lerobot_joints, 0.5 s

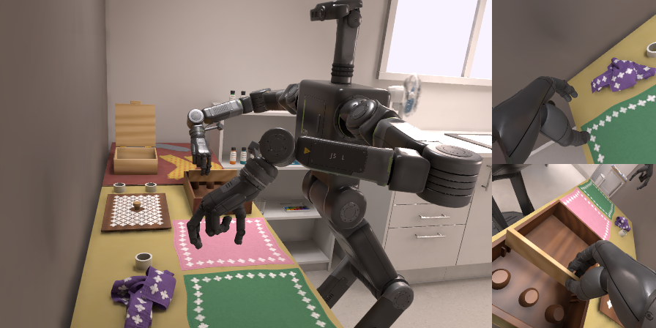R joints 36 80 -52 91 122 -76 -97, 324 -410 94, -2 3 -100, -10 99 3, 3, tips 14 36 124, 23 54 125, 4 52 125, -10 43 56, -22 42 51. L joints 39 84 -38 117 64 -61 36, 429 394 213, 1 1 -100, -100 0 -1, 67, tips 15 -6 125, 24 -87 126, 7 -88 126, -10 -40 66, -21 -39 59. Torso joints 344. Base. Camera 589 1107 587, -27 -92 -28, -96 25 7
{"right_j1.pos": 35.8, "right_j2.pos": 80.2, "right_j3.pos": -52.1, "right_j4.pos": 90.9, "right_j5.pos": 121.5, "right_j6.pos": -76.1, "right_j7.pos": -97.0, "right_grip.pos": 3, "right_thumb_x.pos": 14.3, "right_thumb_y.pos": 35.6, "right_thumb_z.pos": 124.1, "right_index_x.pos": 23.5, "right_index_y.pos": 54.2, "right_index_z.pos": 125.1, "right_middle_x.pos": 4.1, "right_middle_y.pos": 52.3, "right_middle_z.pos": 124.9, "right_ring_x.pos": -10.1, "right_ring_y.pos": 42.7, "right_ring_z.pos": 55.9, "right_little_x.pos": -22.0, "right_little_y.pos": 42.1, "right_little_z.pos": 50.7, "left_j1.pos": 38.8, "left_j2.pos": 83.8, "left_j3.pos": -38.2, "left_j4.pos": 117.3, "left_j5.pos": 64.5, "left_j6.pos": -61.1, "left_j7.pos": 36.1, "left_grip.pos": 69, "left_thumb_x.pos": 15.3, "left_thumb_y.pos": -5.9, "left_thumb_z.pos": 124.8, "left_index_x.pos": 24.0, "left_index_y.pos": -87.5, "left_index_z.pos": 125.7, "left_middle_x.pos": 6.6, "left_middle_y.pos": -87.6, "left_middle_z.pos": 125.6, "left_ring_x.pos": -9.6, "left_ring_y.pos": -40.0, "left_ring_z.pos": 65.5, "left_little_x.pos": -21.4, "left_little_y.pos": -39.3, "left_little_z.pos": 59.2, "t1.pos": 343.5, "forward.pos": 0.0, "left.pos": 0.0, "turn_left.pos": 0.0}

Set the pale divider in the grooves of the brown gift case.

{"right_j1.pos": 35.9, "right_j2.pos": 78.5, "right_j3.pos": -55.2, "right_j4.pos": 88.7, "right_j5.pos": 121.2, "right_j6.pos": -73.9, "right_j7.pos": -99.4, "right_grip.pos": 0, "right_thumb_x.pos": 15.9, "right_thumb_y.pos": 54.8, "right_thumb_z.pos": 117.0, "right_index_x.pos": 21.6, "right_index_y.pos": 45.3, "right_index_z.pos": 121.5, "right_middle_x.pos": 4.8, "right_middle_y.pos": 41.6, "right_middle_z.pos": 119.1, "right_ring_x.pos": -10.6, "right_ring_y.pos": 42.2, "right_ring_z.pos": 56.5, "right_little_x.pos": -21.5, "right_little_y.pos": 41.7, "right_little_z.pos": 51.0, "left_j1.pos": 38.8, "left_j2.pos": 83.7, "left_j3.pos": -38.3, "left_j4.pos": 117.3, "left_j5.pos": 64.4, "left_j6.pos": -61.1, "left_j7.pos": 36.1, "left_grip.pos": 70, "left_thumb_x.pos": 15.4, "left_thumb_y.pos": -5.7, "left_thumb_z.pos": 124.8, "left_index_x.pos": 24.0, "left_index_y.pos": -87.6, "left_index_z.pos": 125.7, "left_middle_x.pos": 6.6, "left_middle_y.pos": -87.8, "left_middle_z.pos": 125.6, "left_ring_x.pos": -9.6, "left_ring_y.pos": -40.0, "left_ring_z.pos": 65.2, "left_little_x.pos": -21.1, "left_little_y.pos": -39.2, "left_little_z.pos": 59.0, "t1.pos": 344.0, "forward.pos": 0.1, "left.pos": -0.1, "turn_left.pos": 0.0}
